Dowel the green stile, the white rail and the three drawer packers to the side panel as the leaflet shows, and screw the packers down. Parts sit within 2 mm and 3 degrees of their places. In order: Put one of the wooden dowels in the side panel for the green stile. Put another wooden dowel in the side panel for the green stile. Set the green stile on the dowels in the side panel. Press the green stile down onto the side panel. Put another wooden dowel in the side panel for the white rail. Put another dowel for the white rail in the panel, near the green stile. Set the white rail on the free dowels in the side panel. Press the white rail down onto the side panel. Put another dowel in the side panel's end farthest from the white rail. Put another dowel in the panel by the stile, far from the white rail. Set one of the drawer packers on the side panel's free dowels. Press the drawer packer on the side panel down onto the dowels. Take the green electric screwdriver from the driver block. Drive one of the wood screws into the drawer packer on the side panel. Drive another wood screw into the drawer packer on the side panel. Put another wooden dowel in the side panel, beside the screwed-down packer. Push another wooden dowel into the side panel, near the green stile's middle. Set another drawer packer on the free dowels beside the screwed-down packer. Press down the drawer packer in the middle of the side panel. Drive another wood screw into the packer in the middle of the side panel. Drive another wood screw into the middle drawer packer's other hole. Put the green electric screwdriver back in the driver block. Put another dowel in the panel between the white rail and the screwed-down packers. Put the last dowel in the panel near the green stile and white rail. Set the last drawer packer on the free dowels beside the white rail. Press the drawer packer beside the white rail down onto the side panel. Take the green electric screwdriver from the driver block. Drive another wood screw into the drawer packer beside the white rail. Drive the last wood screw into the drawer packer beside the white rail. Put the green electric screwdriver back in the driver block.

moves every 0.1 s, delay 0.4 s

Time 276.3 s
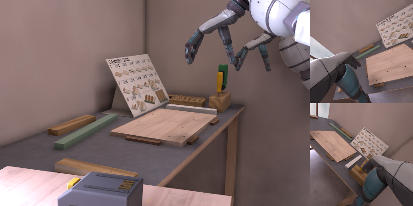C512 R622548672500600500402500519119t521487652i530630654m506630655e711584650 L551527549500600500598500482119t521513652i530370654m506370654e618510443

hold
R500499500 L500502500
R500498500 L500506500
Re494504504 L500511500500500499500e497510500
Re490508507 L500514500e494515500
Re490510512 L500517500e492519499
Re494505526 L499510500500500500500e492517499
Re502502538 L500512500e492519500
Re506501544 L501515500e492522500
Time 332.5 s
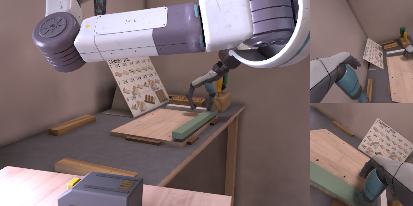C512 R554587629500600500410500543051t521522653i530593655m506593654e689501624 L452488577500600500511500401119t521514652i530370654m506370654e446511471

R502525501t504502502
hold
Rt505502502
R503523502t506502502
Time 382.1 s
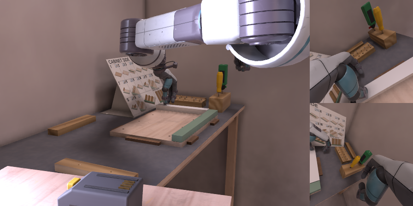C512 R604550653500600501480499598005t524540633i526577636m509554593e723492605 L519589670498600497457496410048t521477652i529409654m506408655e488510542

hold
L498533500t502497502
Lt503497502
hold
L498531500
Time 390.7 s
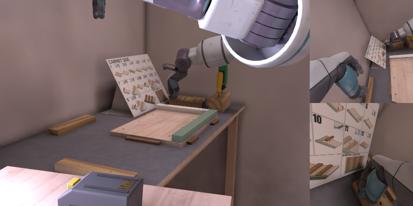C512 R527594707500600501480499598000t524546633i528567635m509554591e632511628 L452488578500600500520500402046t521475653i529409654m506408655e448460442

hold
Rm500500497
R500499500
R500496500m500501497
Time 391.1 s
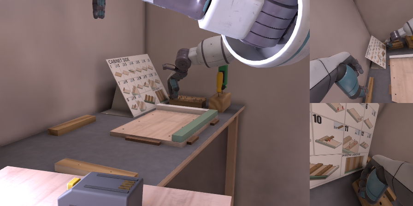C512 R527594707500600501480499598000t524546633i528568636m509554586e632511628 L452488578500600500520500402046t521475653i529409654m506408655e448460442

R500493500
R500489500
R501485500
R501480500
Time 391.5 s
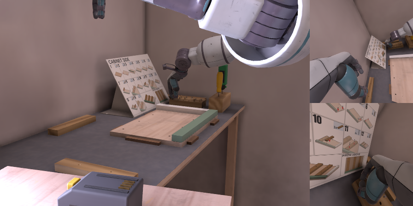C512 R527594707500600501480499598000t524546633i528568636m509554582e632511628 L452488578500600500520500402046t521475653i529409654m506408655e448460442

R499477497
R495475490499499500500e503485502
R489479476499498500500e504486502
R481489457500496500500e502491502
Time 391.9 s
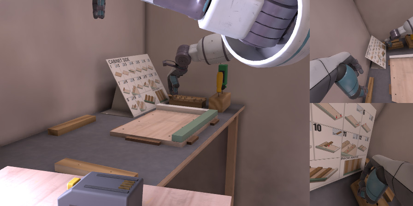C512 R527588707500600501480498598000t524546633i528568636m509555581e634509628 L452488578500600500520500402046t521475653i529409654m506408655e448460442

R475500442500495499500e500498500
R472502437499494499500e497499499
R472502437499494500500e492500499
R472503437499495500500e488500499
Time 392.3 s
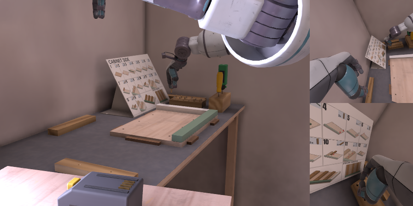C512 R524579701499600501478499598000t524546633i528568636m509555581e636504629 L452488578500600500520500402046t521475653i529409654m506408655e448459442

R472502437499495500500e484501498
R472502437499494499500e481501497
R472501437499494499500e478501496
R472502436499494499500e475502495
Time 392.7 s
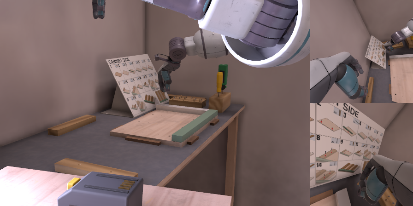C512 R513580675499600501470498595000t524546633i528568636m509555581e635503629 L452488578500600500520500402046t521475653i529409654m506408655e448460442

R473502437499494500500e473503494
R473501438500494500500e471503492
R473502438500494500500e468504491
R472502437499495500500e465503489
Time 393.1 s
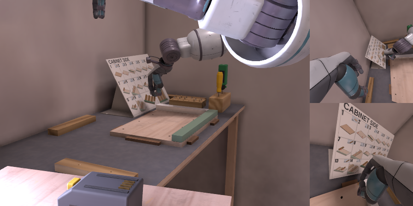C512 R501580649500600501463499593000t524546633i528568636m509555581e627504628 L452488578500600500520500402046t521475653i529409654m506408655e448460442

R472503437499495500500e462504487
R472501438500494500500e462504485
R473502437500494499500e461505483
R472501437500494500500e460505481
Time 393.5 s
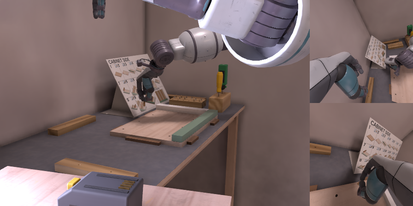C512 R490581622499600501455499589000t524546633i528568636m509555581e616505625 L452488578500600500520500402046t521475653i529409654m506408655e448459442

R475505445499495500500e464506482
R483512460499496500500 L500500500
R490515477
R496514491500499500500
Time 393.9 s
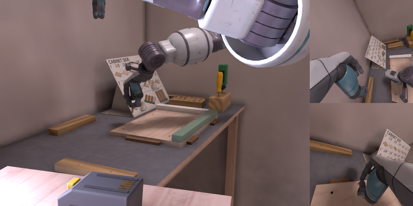C512 R478582596499600501448499586000t524546633i528568636m509555581e600507619 L452488578500600500520500402046t521475653i529409654m506408655e448459442

R499510498
R501505500
R500501500
hold
